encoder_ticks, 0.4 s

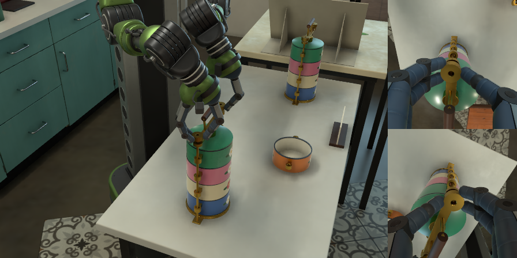R joints 2 40 67 35 -91 117, 716 -179 289, -1 -3 -100, -38 -92 3, 19, tips 0 -19 145, 12 17 147, -12 18 147. L joints -34 35 75 -36 -96 -118, 614 -61 288, -4 0 -100, 79 61 -4, 18, tips 0 18 144, 12 -17 146, -12 -18 146. Torso joints 712. Base. Camera 1446 -548 842, -75 37 -55, 44 90 0
2066,2502,2816,2451,1009,3377,19,0,-19,145,12,17,147,-12,18,147,1664,2451,2904,1633,951,710,18,0,18,144,12,-17,146,-12,-18,146,712,0,0,2048

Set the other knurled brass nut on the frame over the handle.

2023,2424,2950,2165,1207,3921,19,0,-17,145,12,17,147,-12,19,146,1705,2372,3035,1909,1163,190,16,0,17,145,12,-16,146,-12,-17,146,712,0,0,2048
